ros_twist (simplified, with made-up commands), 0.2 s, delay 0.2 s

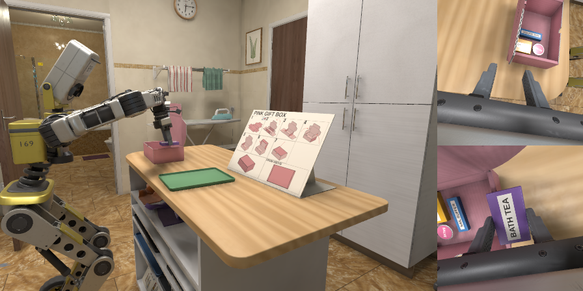R 496 -90 110, 22 0 -98, 3 -100 1, 51. L 573 250 193, 1 -65 -76, -100 -2 0, 43. Base. Camera 167 -1319 319, 43 88 -18, 90 -44 0

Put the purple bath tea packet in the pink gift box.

right_twist: {linear: {x: 0.009, y: 0.091, z: -0.008}, angular: {x: 0.00, y: 0.00, z: 0.00}}
right_gripper: {position: 0.047}
left_twist: {linear: {x: 0.000, y: 0.000, z: 0.000}, angular: {x: 0.00, y: 0.00, z: 0.00}}
left_gripper: {position: 0.043}
cmd_vel: {linear: {x: 0.000, y: 0.000}, angular: {z: 0.00}}
